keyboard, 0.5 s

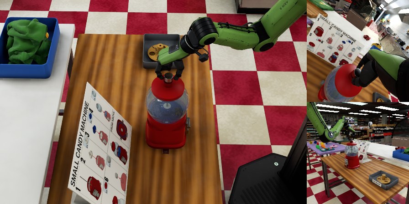R 61 1081 1011, 0 100 0, -100 0 5, 20, tips 15 23 124, 16 70 125, 6 44 69, -10 42 61. Base. Camera 1406, 1 77 64, 100 -1 0

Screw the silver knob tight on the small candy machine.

> x17 thumb -11 14 0 index 11 -13 -1
